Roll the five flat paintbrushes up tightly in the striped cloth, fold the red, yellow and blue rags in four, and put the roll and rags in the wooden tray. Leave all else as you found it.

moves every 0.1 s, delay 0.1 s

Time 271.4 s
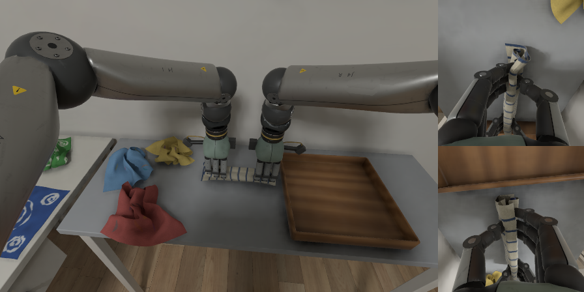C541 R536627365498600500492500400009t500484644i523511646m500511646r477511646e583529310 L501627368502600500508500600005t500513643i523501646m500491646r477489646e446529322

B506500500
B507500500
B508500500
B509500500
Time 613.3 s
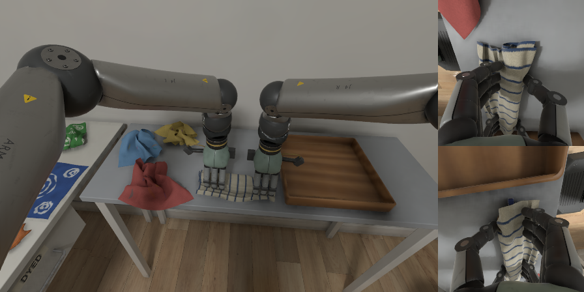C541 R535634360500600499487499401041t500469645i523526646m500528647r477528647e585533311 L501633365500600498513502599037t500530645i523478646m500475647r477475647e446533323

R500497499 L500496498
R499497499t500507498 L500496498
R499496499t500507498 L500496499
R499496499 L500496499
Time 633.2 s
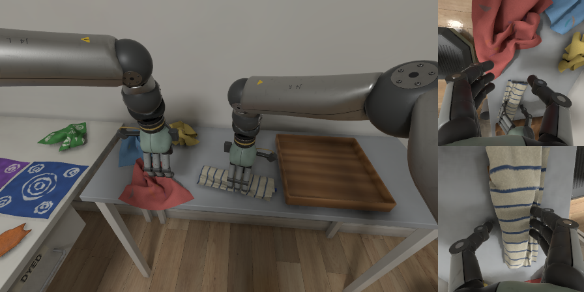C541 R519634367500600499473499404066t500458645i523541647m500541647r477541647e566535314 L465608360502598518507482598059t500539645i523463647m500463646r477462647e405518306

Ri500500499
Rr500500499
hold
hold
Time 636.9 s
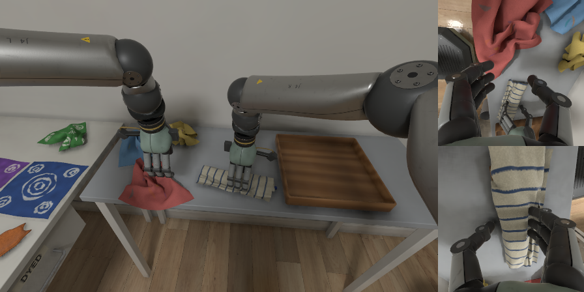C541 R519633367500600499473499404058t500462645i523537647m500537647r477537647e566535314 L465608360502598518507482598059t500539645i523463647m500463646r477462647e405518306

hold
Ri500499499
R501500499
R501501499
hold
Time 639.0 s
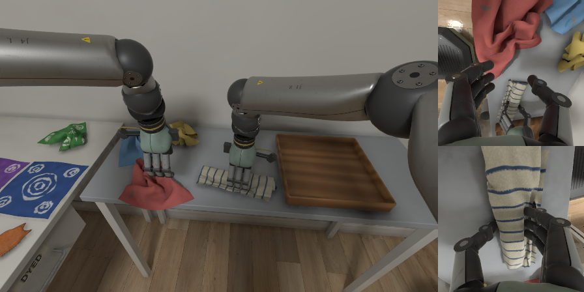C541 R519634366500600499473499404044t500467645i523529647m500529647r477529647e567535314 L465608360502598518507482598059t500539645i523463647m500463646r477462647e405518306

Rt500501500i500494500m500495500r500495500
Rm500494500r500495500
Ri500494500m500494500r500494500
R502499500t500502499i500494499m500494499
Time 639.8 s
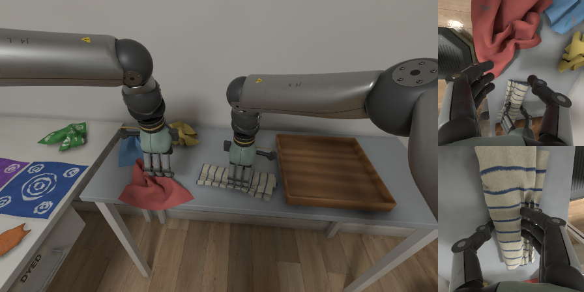C541 R519632367501600500474500403044t500462646i523523647m500523647r477523647e566534314 L465608360502598517507482598059t500539645i523463647m500463646r477462647e405518306

R500486511500496500500t500501500i500494500m500494500r500494500
R500486516500494500500t500501500i500493500m500494500r500494500
R501487519500494500500t500500499i500492499m500493499r500493499
R501490521500494500500t500500499i500492499m500492499r500493499
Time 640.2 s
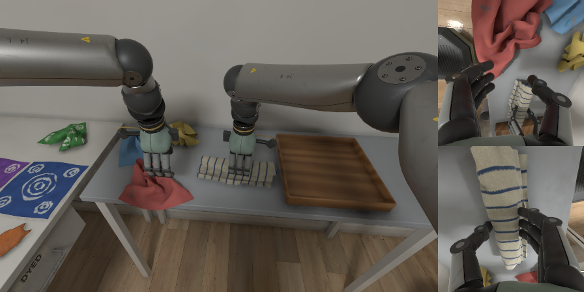C541 R518626373501600499481500402044t500458646i523519648m500519648r477519648e561532313 L465608360502598518507482598059t500539645i523463647m500463646r477462647e405518306

R502493523500493500500t500500499i500492499m500492499r500493499
R502496521500494500500t500500499i500492499m500493499r500493499
R502497518501496500500t500501500i500492499m500493499r500493499
R501500511t500501500i500492499m500493499r500494499
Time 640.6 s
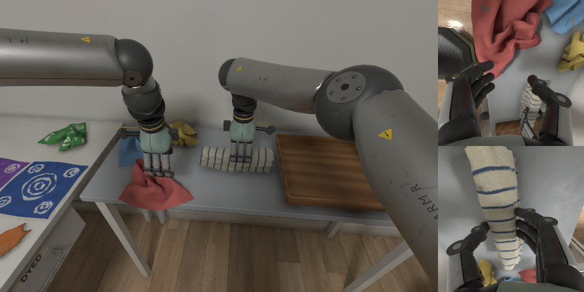C541 R519624383501600499490499400044t500452645i523513648m500514647r477514647e549536313 L465608360502598518507482598059t500539645i523463647m500463646r477462647e406518306

R501502504501499500500t500501500i500492498m500493499r500494499
R502503497i500491498m500493499r500494499
R501504491m500493499r500494499
R501504487i500492499m500493499r500494500
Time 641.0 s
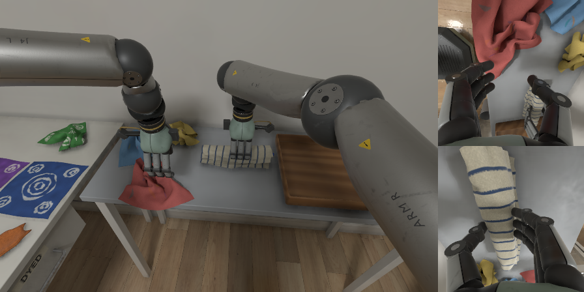C541 R519625385501600500492500400044t500448644i523508648m500509648r477510647e545539313 L465608360502598518507482598059t500539645i523463647m500463646r477462647e406518306

R500503484t500504501i500492499m500492499r500494500
R500503483i500497499m500492499r500493500
R499504483t500507501i500495498m500496498r500496498
R499504483t500512500i500494497m500495497r500495497
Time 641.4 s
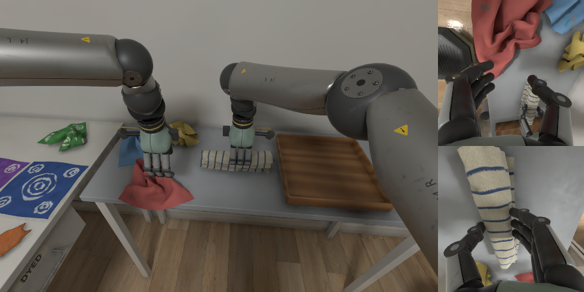C541 R518627379501600500492500400043t500445644i523505648m500506649r477506649e553536314 L465608360502598518507482598059t500539645i523463647m500463646r477462647e405518306

R499504484t500514500i500493497m500495497r500495497
R500504484m500496498
R500504484t500501500i500500501m500500501r500500501
R500502490t500501500m500500501r500499501
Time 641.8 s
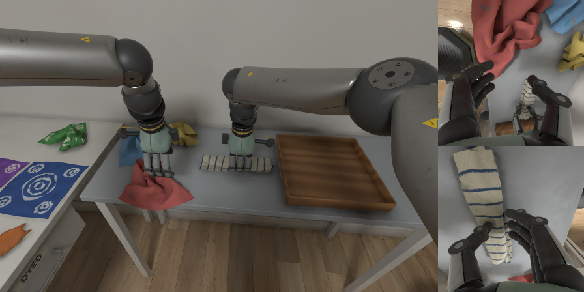C541 R518629373501600500492500400024t500459645i523499645m500500645r477501645e559534314 L465608360502598518507482598059t500539645i523463647m500463646r477462647e405518306

Rt500504500i500501501m500500501
Rt500505500
R501499499500500500500t500505500
Rt500505500
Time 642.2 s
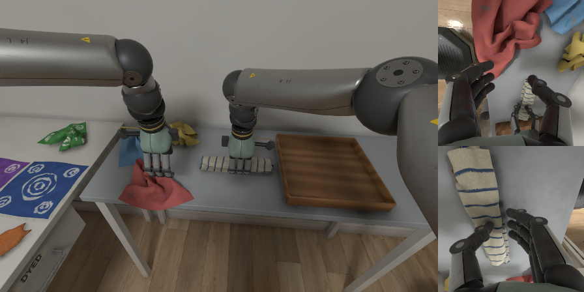C541 R518630371501600500492500400022t500461645i523500647m500500646r477500646e561534314 L465608360502598518507482598059t500539645i523463647m500463646r477462647e405518306

Rt500505500
Rt500505500
Rt500505500
Rt500505500
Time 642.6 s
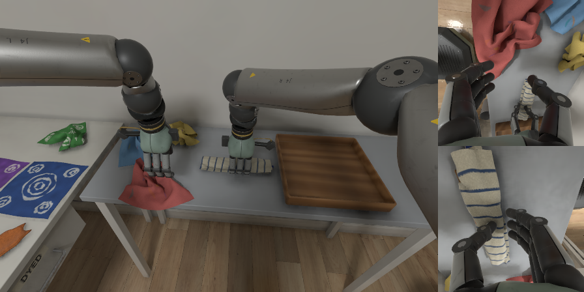C541 R518630371501600500492500400017t500466645i523500647m500500646r477500646e561534314 L465608360502598518507482598059t500539645i523463647m500463646r477462647e405518306

Rt500505500
Rt500505500
Rt500505500
Rt500505500
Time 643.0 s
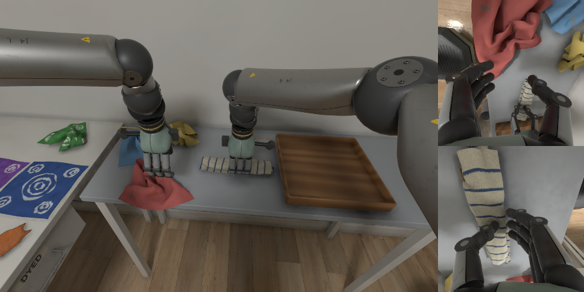C541 R518630371501600500492500400012t500470645i523500647m500500646r477500646e561534314 L465608360502598518507482598059t500539645i523463647m500463646r477462647e405518306

Rt500505500
Rt500505500
Rt500505500
Rt500505500
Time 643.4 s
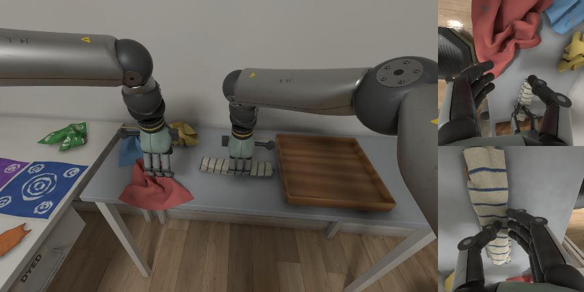C541 R518630371501600500492500400007t500475645i523500647m500500646r477500646e561534314 L465608360502598518507482598059t500539645i523463647m500463646r477462647e405518306

Rt500505500
Rt500505500
Rt500505500
Rt500506500
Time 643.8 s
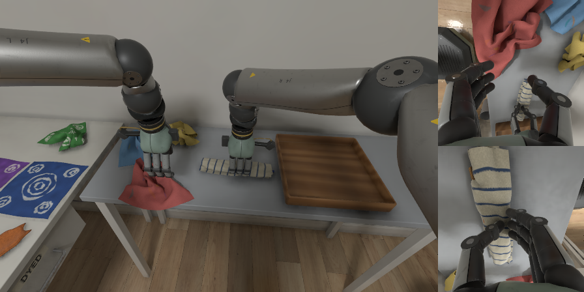C541 R518630371501600500492500400002t500480645i523500647m500500646r477500646e561534314 L465608360502598518507482598059t500539645i523463647m500463646r477462647e405518306

Rt500506500
Rt500506500
Rt500506500
Rt500506499
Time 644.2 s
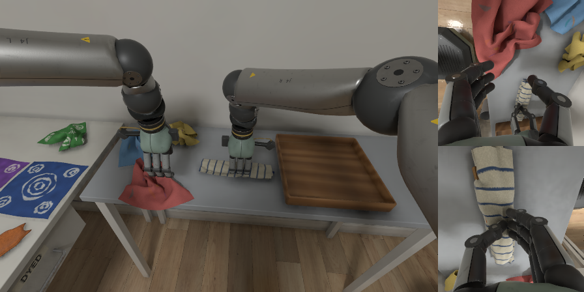C541 R518630371501600500492500400000t500486646i523500647m500501647r477500646e561534314 L465608360502598518507482598059t500539645i523463647m500463646r477462647e405518306

Rt500507499
Rt500507499
hold
Rt500507499
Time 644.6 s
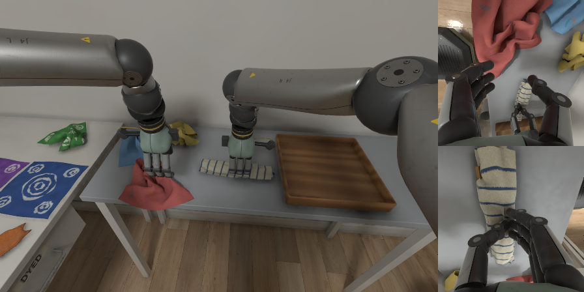C541 R518630371501600500492500400000t500490646i523500647m500503648r477500646e561534314 L465608360502598518507482598059t500539645i523463647m500463646r477462647e405518306

Rt500507499
Rt500507499
Rt500505498i500499500m500495498r500499500
Rt500508496i500497499m500492497r500497499
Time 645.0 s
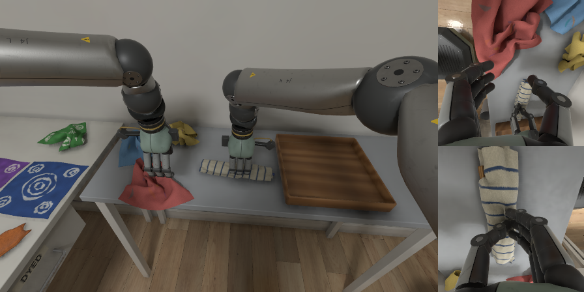C541 R518630371501600500492500400000t500492646i523500647m500505648r477500646e561533314 L465608360502598518507482598059t500539645i523463647m500463646r477462647e405518306

Rt500510495i500496498m500491496r500496498
hold
hold
hold
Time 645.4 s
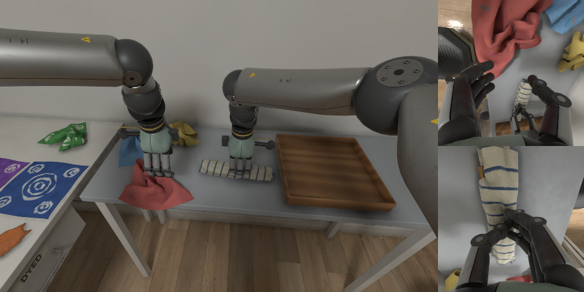C541 R518630371501600500492500400000t500494645i523497645m500506649r477497645e561533314 L465608360502598518507482598059t500539645i523463647m500463646r477462647e405518306

hold
hold
hold
hold
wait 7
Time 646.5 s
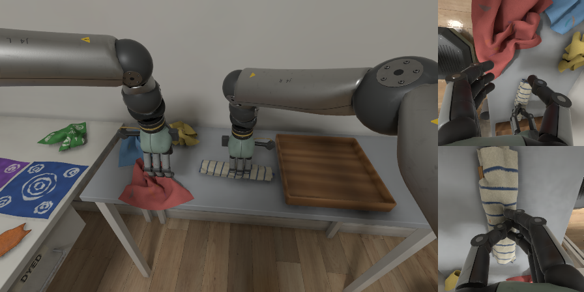C541 R518630371501600500492500400000t500494645i523497645m500506649r477497645e561534314 L465608360502598518507482598059t500539645i523463647m500463646r477462647e405518306

hold
hold
hold
hold
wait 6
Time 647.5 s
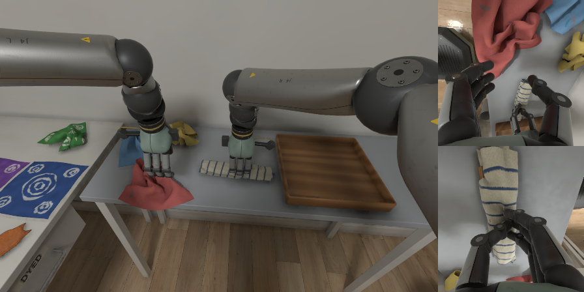C541 R518630371501600500492500400000t500494645i523497645m500506649r477497645e561534314 L465608360502598518507482598059t500539645i523463647m500463646r477462647e405518306

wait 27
R501498498t500504497i500503501m500494497r500504501
R501496498t500490500i500518503m500508499r500518503
R501493499t500478500i500531502m500522499r500531502
R501490499t500474500i500525500m500527499r500525501
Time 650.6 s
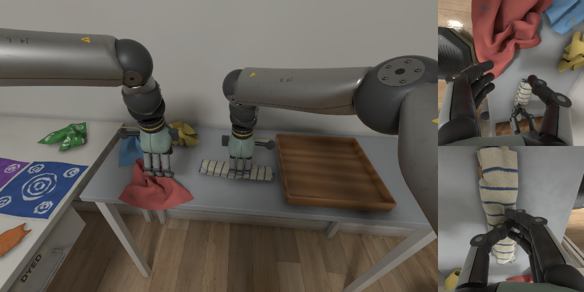C541 R518629371501600500492500400000t500492645i523502646m500508648r477502646e562533314 L465608360502598518507482598059t500539645i523463647m500463646r477462647e405518306

R502488497502500500500t500479500i500519499m500519499r500519500
R504487495504500500500i500512500m500510499r500512500
R505487495505500500500i500508500
R506487496505500500500
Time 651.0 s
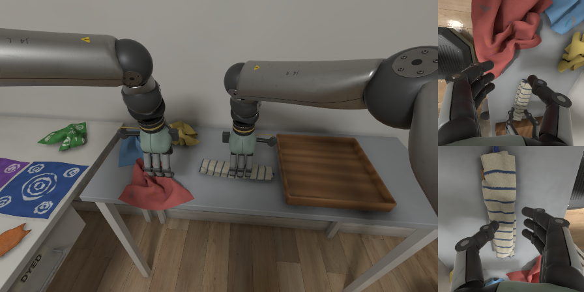C541 R518624371501600503492503400046t500468645i523529647m500532647r477529647e565530313 L465608360502598518507482598059t500539645i523463647m500463646r477462647e406518306

R505487495504499500500
R505486495504499500500
R504488495504500500500
R504490496504500500500
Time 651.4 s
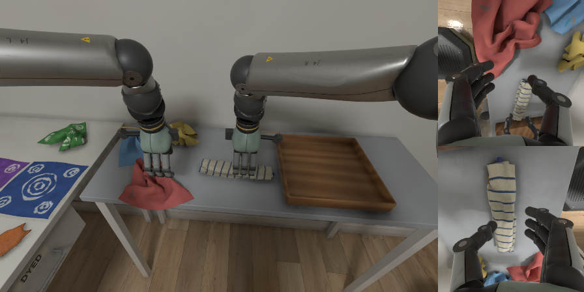C541 R520619369501600510492510401050t500466645i523533647m500533647r477533647e571525311 L465608360502598518507482598059t500539645i523463647m500463646r477462647e405518306

R503492497
R502495498501500500500
hold
hold
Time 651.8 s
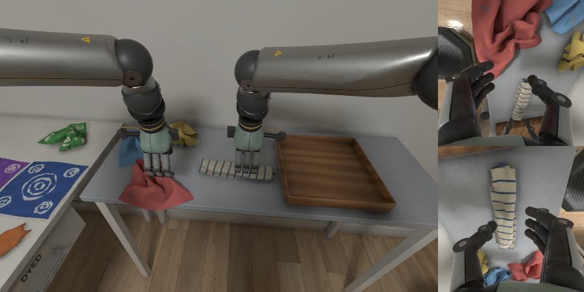C541 R521616369501599514492514401050t500466645i523533647m500533647r477533647e574523310 L465608360502598518507482598059t500539645i523463647m500463646r477462647e405518306

hold
hold
hold
hold
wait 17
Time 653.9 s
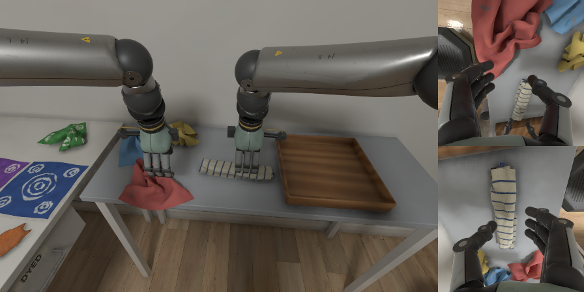C541 R521616369501599514492514401050t500466645i523533647m500533647r477533647e574523310 L465608360502598518507482598059t500539645i523463647m500463646r477462647e405518306

hold
R501500500t500499500
R502502501499500500500t500496500i500504500m500504500r500504500
R503505503498501501500t500494500i500505500m500505500r500506500
R504507505497502501500i500505500
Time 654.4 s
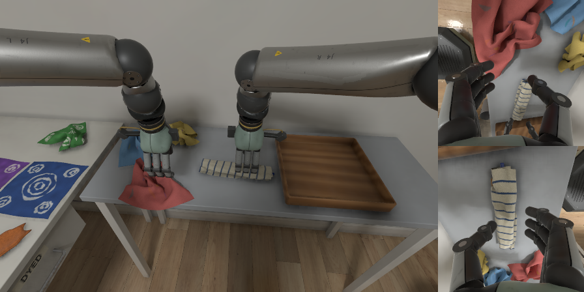C541 R522616369501599513492513401052t500465645i523534647m500534647r477533647e574523310 L465608360502598518507482598059t500539645i523463647m500463646r477462647e405518306

R505509507496501500500
R506510508495501500500
R506511509495502501500
R507512509495502501500
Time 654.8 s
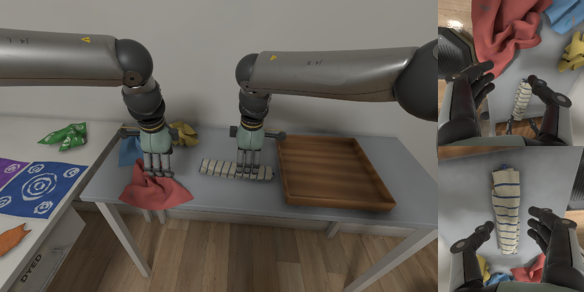C541 R523620372501600507490507401060t500460645i523538647m500538647r477538647e570527312 L465608360502598518507482598059t500539645i523463647m500463646r477462647e405518306

R506511508496502500500
R505512506497502500500
R503513503498501500500
R502514500
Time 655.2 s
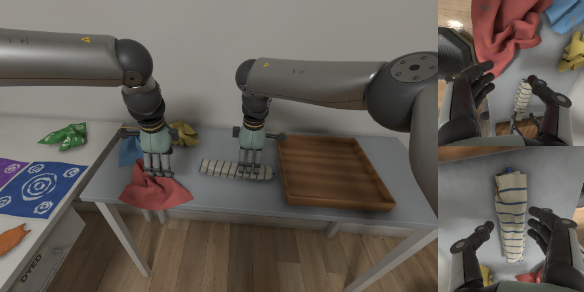C541 R525626376500600500487500401060t500460645i523538647m500538647r477538647e564533314 L465608360502598518507482598059t500539645i523463647m500463646r477462647e405518306

R501513499
R501512499
R501508499
R501504499
